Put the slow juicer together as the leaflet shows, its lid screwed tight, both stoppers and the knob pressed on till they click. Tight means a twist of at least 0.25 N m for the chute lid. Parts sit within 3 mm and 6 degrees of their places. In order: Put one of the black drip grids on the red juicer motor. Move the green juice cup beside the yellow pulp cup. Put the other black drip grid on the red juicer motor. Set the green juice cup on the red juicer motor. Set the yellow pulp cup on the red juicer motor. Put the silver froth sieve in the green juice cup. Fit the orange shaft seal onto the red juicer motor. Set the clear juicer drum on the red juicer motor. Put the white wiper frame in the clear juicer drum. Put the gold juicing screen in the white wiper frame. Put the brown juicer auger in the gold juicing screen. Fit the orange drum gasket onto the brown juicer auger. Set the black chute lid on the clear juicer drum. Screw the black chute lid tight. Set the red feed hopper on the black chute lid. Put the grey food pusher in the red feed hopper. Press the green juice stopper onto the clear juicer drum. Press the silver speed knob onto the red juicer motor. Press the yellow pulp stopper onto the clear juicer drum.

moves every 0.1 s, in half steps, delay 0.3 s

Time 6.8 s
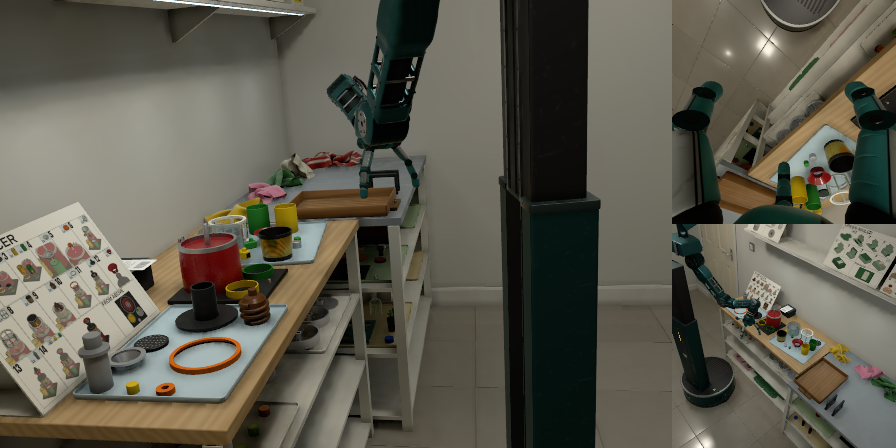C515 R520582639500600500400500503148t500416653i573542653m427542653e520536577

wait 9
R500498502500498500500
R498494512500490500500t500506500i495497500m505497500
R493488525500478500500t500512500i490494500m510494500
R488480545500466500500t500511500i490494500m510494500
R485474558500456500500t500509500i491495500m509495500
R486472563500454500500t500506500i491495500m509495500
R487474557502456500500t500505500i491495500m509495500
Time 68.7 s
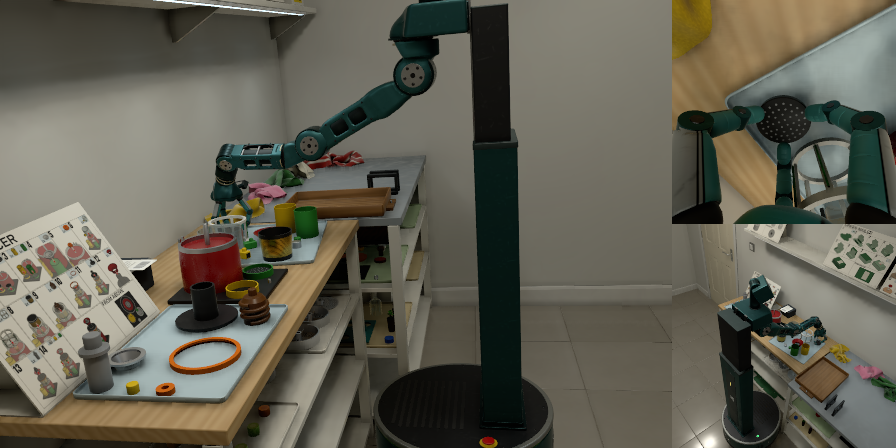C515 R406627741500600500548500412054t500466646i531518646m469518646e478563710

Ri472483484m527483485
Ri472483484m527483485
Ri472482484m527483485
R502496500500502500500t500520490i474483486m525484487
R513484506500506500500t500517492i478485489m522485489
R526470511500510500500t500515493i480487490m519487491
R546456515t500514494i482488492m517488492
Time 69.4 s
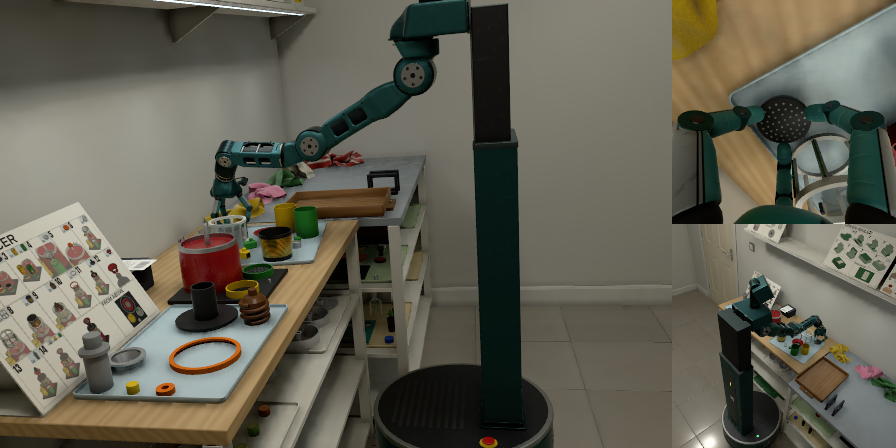C515 R406625741500600500548500412054t500466646i531518646m469518646e478563710

R563444514500500500500t500512495i484488493m515489494
R578436508500490500500i485489493m514489494
R585430504500482498500i486489494m514489494
R583432501500482498500t500511495i486489494m513489494
R571438501498486498500i487489494m513490494
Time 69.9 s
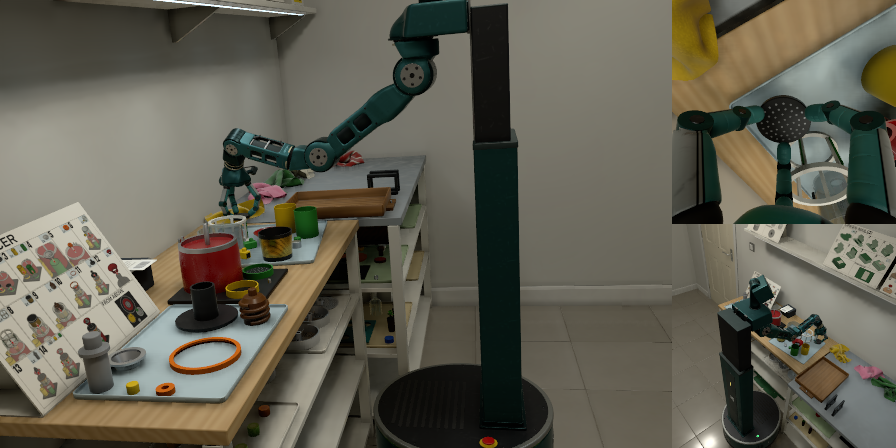C515 R415615743499600500543500410054t500466646i531518646m469518646e485573710

R555454502498492498500i487489494m512490494
R536468501500496498500i487489494m512490494
R520484500i487489494m512490494
Ri487489494m512490494
R500500500i488489495m512489495
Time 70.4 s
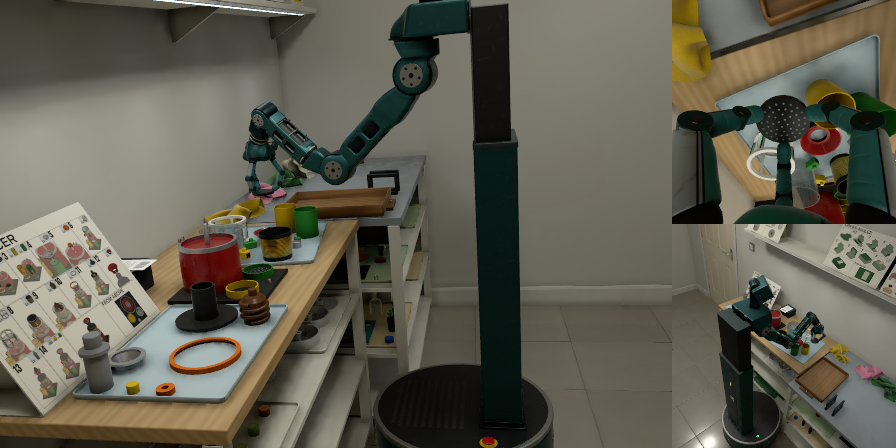C515 R435599744499600500555501416054t500466646i531518646m469518646e494582712

Ri488489495m512489495
Ri488489495m512489495 B500500501
Ri488489495m511489495 B499500509
Ri488489494m511489494 B498500524
R498498498500498500500i488489494m511489494 B497500541
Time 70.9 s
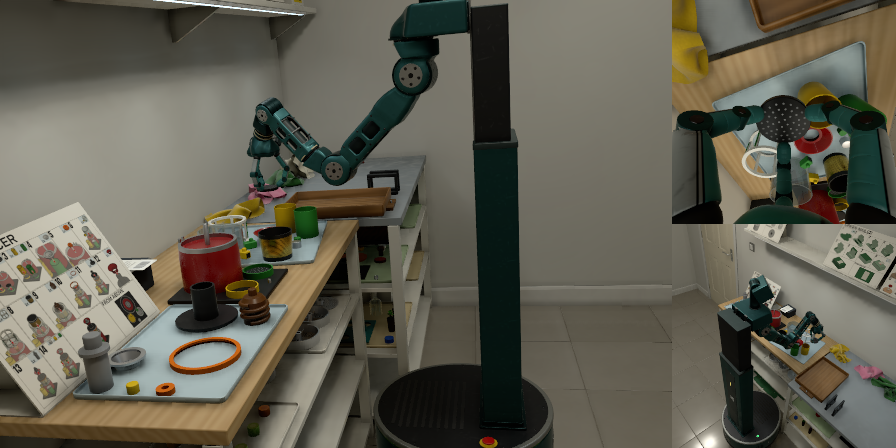C515 R438597744500600501555501417054t500466646i531518646m469518646e495582712

R499498496i488489494m511489494 B496500555
Ri488489494m511489494 B495500562
R500500498i488489495m511489495 B495500564
Ri488489495m511489495 B495500561
Ri488489495m511489495 B496500552
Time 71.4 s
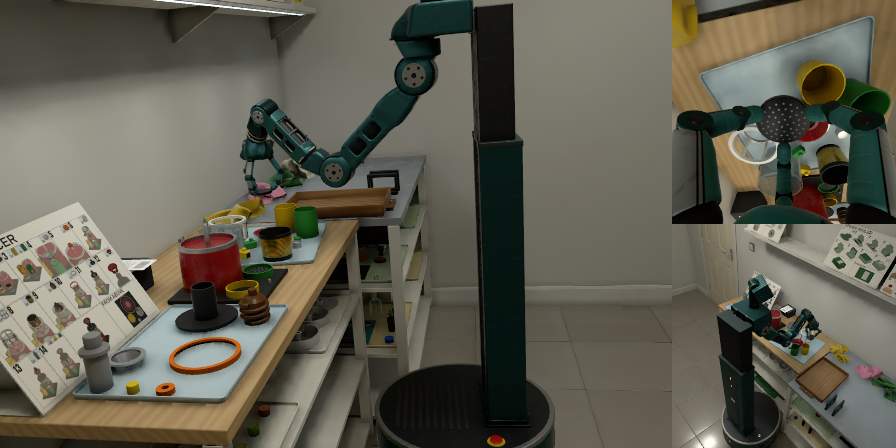C515 R433596728500600500565500424054t500466646i531518646m470518646e493582703

Ri488489494m511489494 B497500537
R500500502i488489494m511489494 B498500519
Ri489489494m511489494
R501500504i489489495m511489495 B500500500
Ri489489495m511489495 B500500501
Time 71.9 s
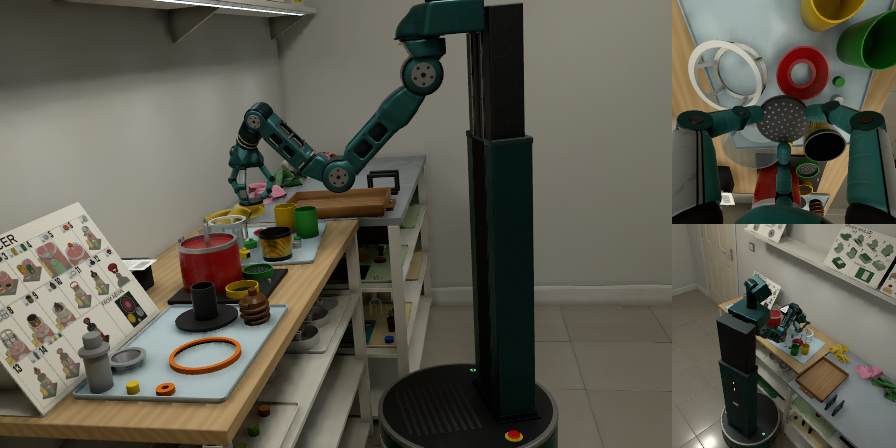C515 R430596699499600501579501439054t500466646i531518647m470518646e494582687

Ri489489495m511489495 B500500504
Ri489489495m510489495 B500500506
Ri489489495m510489495 B499500508
Ri489489495m510489495 B499500509
Ri489488495m510488495 B499500511
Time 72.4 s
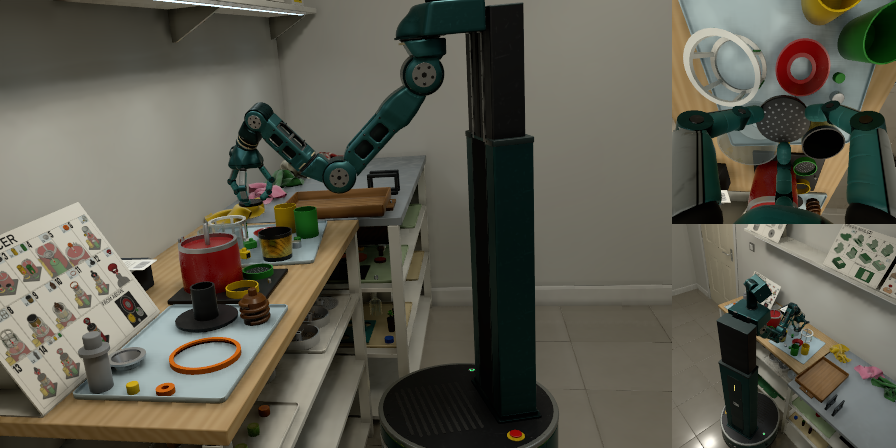C515 R431596697500600500580501440054t500466646i531518647m470518646e495582686

Ri489488495m510488495 B499500512
Ri489488495m510488495 B499500513
Ri489488495m510488495 B499500514
Ri489488495m510488495 B499500514
Ri489488495m510488495 B499500515
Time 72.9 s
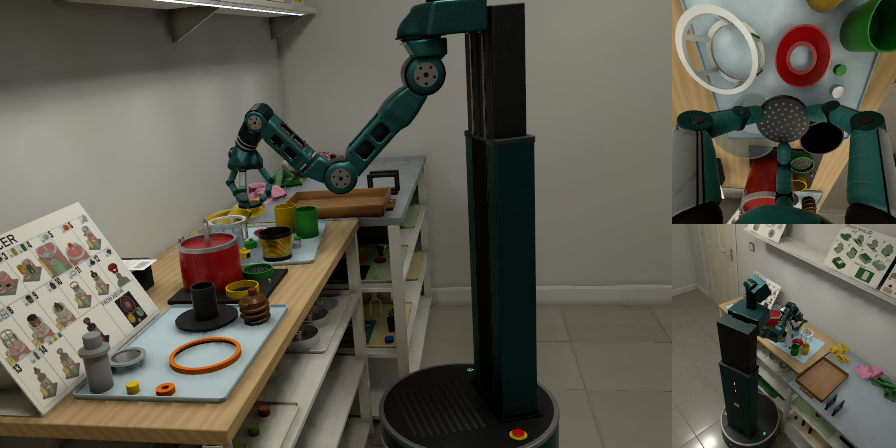C515 R431596692500600500582501443054t500466646i531518647m470518646e495582683

Ri489488495m510488495 B499500516
Rt500512495i489488495m510488495 B499500517
Ri490488495m510488495 B498500517
Ri490488495m510488495 B498500518
Ri490488495m510488495 B499500518
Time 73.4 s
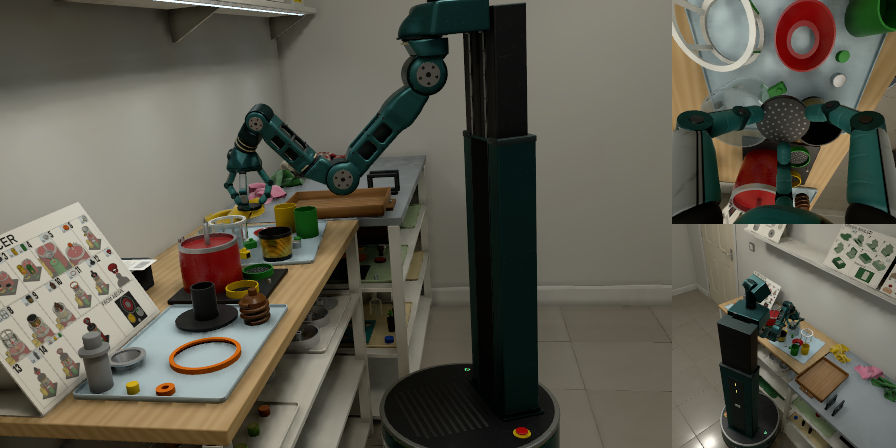C515 R431596684499600500585501447054t500466646i531518647m470518646e496582679

Ri490488495m510488495 B499500517
Ri490488495m510488495 B498500517
Ri490488495m509488495 B498500517
Ri490488495m509488495 B499500517
Ri490488495m509488495 B499500517
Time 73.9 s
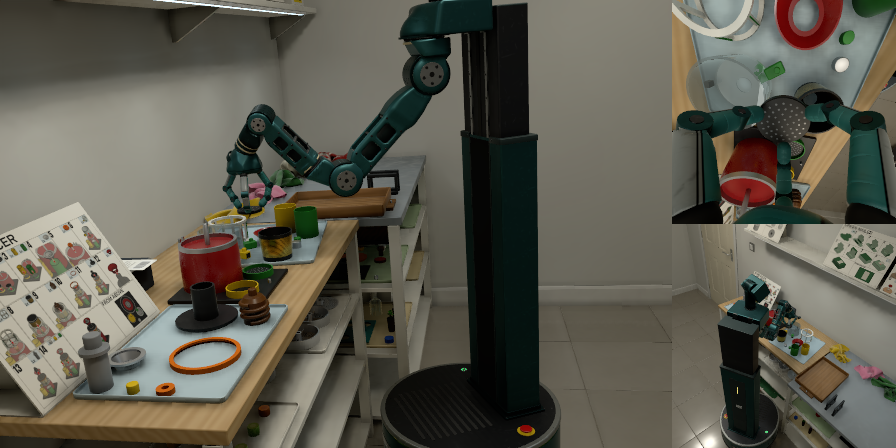C515 R433596675499600500588501453054t500466646i531518647m470518646e498582674

Ri490488495m509488495 B499500516
Ri490488495m509488495 B499500515
Ri490488495m509488495 B499500514
Ri490488495m509488495 B499500513
Ri490488495m509488495 B499500512
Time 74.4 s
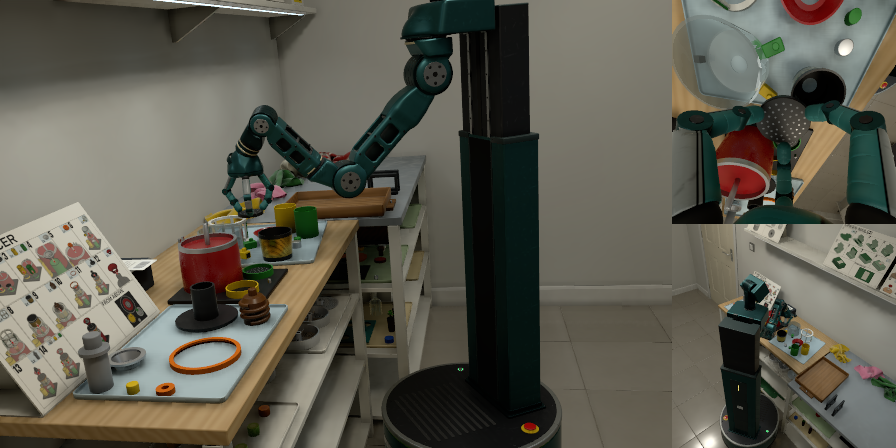C515 R434596666499600500591501459054t500466646i531518647m469518646e499582669

Ri490488495m509488495 B499500511
Ri491488495m509488495 B499500510
Ri491488495m509488495 B499500509
Ri491488495m509488495 B499500507
Rt500513494i491488495m509488495 B500500505
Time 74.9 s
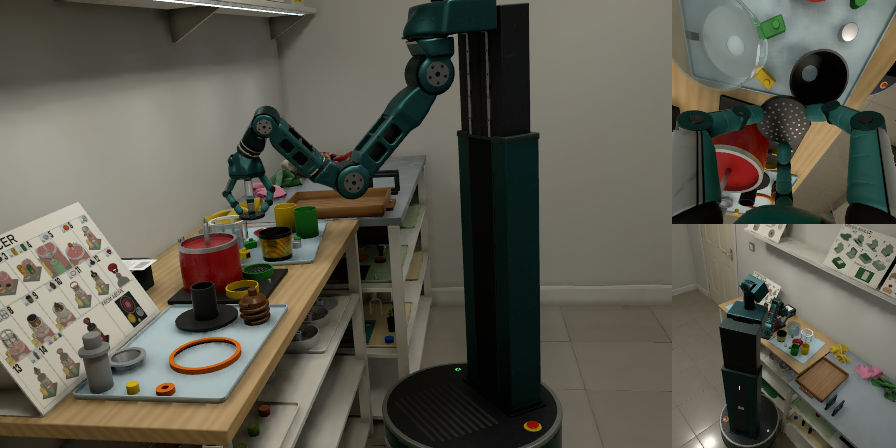C515 R436596659499600500593501463054t500466646i531518647m469518646e501582665

Ri491488495m509488495 B500500504
Ri491488495m509488495
Rt500512495i491488495m509488495
Ri491488495m508488495
Ri491488495m508488495
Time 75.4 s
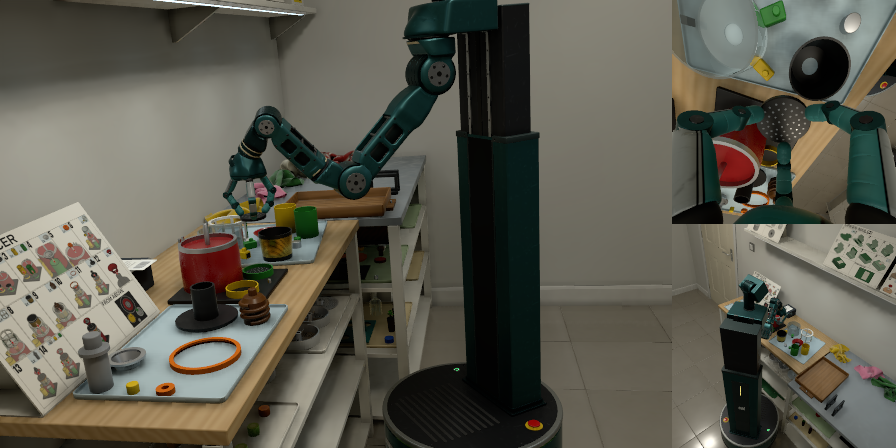C515 R437596656499600500594501466054t500466646i531518647m469518646e502582664

Ri491488495m508488495
Ri491488495m508488495
Ri491488495m508487495
Ri491488495m508487495
Ri491488495m508487495
Ri491488495m508487495
Ri491488495m508487495
Ri492488495m508487495
Ri492488495m508487495
Ri492488495m508487495
Ri492488496m508487496
Ri492488496m508487496
Ri492487496m508487496
Ri492487496m508487496
Ri492487495m508487495
Ri492487495m508487495
Ri492487495m507487495
Ri492487496m507487496
Ri492487496m507487496
Ri492487496m507487496
Ri492487496m507487496
Rt500513494i492487495m507487495
R501498496500498500500i492487495m507487495
R508496479500492500500t500512495i492487496m507487496
R516492456500484500500i492487496m507487496
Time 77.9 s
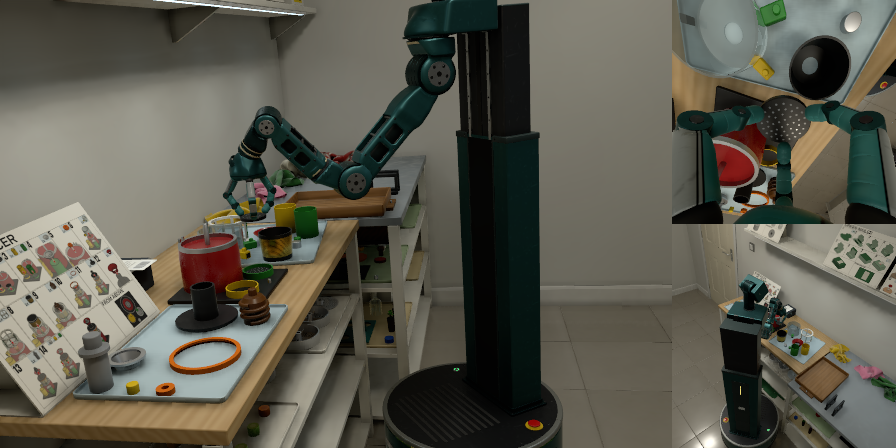C515 R437596655499600500594501466054t500466646i531518646m469518646e502582664

R528492428500470500500i492487496m507487496
R534496403500458500500i492487496m507487496
R533506386500450500500i492487496m507487496
R527516379500446500500t500513495i492487496m507487496
R510532382500446500500t500513494i492487495m508487495
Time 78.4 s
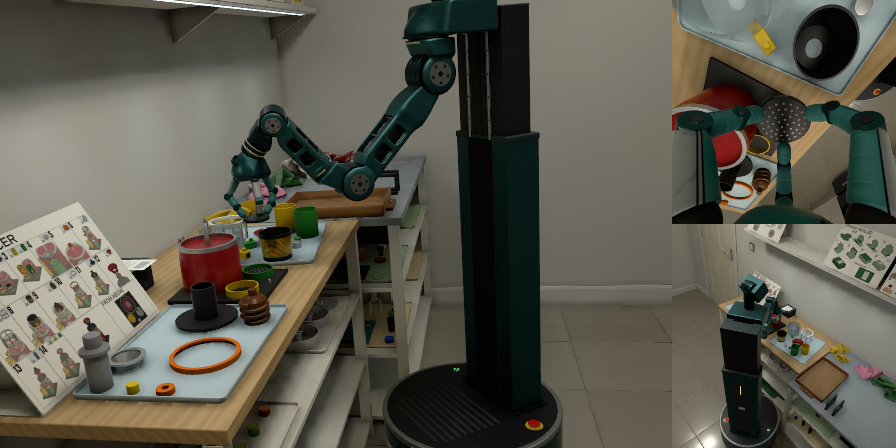C515 R442595644499600500598501483054t500466646i531518646m469518646e503582659

R490548388498450502500i492487495m508487495
R464562408498468502500i492487495m508487495
R444570429498486502500t500512495i492487496m508487496
R446566453i492487496m508487496
R460556474498502502500t500513494i492487495m508487495
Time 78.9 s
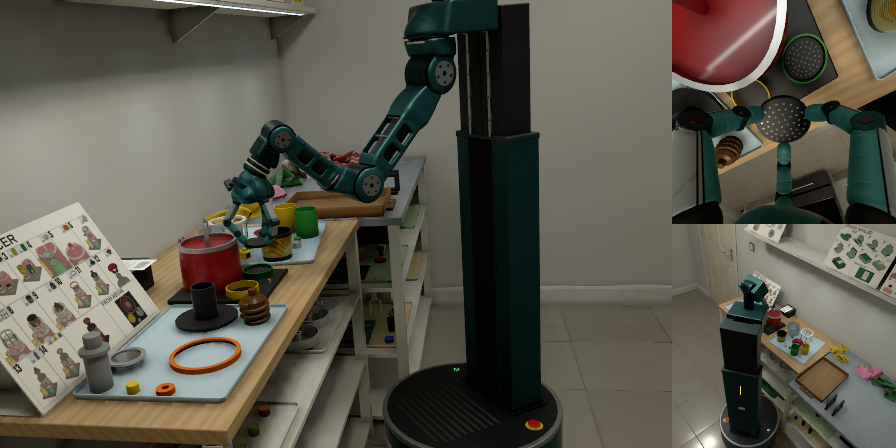C515 R444604612499600501596501529054t500466645i531518646m469518646e508582648

R477548490i492487495m508487495
R492540499i492487495m508487495
R497522504t500512495i492487495m508487495
Ri492487495m508487495
Ri492487495m508487495
